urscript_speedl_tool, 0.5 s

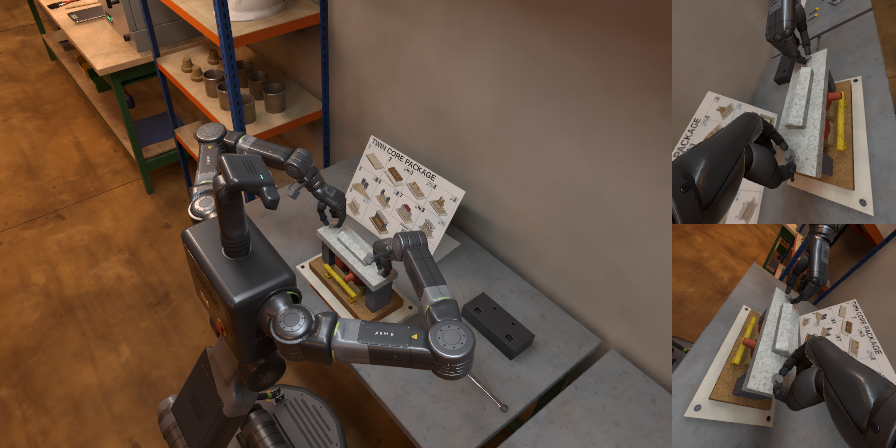R 126 1127 994, 1 100 0, -38 0 92, 6, tips 14 32 124, 16 61 124, 6 45 63, -10 43 56, -22 42 51. L -15 1127 1186, 0 100 0, -95 -1 30, 10, tips 15 -29 124, 15 -65 125, 7 -43 74, -10 -40 66, -21 -39 59. Base. Camera 2185, 0 69 72, 100 0 0

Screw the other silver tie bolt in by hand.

speedl(in_tool([0.000, -0.001, 0.002, -0.01, 0.01, -1.73]), a=5) # right
rq_move(236) # right
set_thumb([0.000, -0.002, 0.000]) # right
set_index([-0.002, 0.011, 0.003]) # right
set_middle([0.000, -0.001, 0.021]) # right
set_ring([0.000, -0.006, 0.020]) # right
set_little([0.001, -0.005, 0.015]) # right
speedl(in_tool([0.000, 0.000, 0.001, -0.01, 0.01, -1.74]), a=5) # left
rq_move(233) # left
set_thumb([0.000, -0.003, 0.000]) # left
set_index([0.000, 0.005, 0.000]) # left
set_middle([0.000, 0.000, 0.000]) # left
set_ring([0.000, 0.000, 0.000]) # left
set_little([0.000, 0.000, 0.000]) # left
set_base([0.000, 0.000, 0.000])
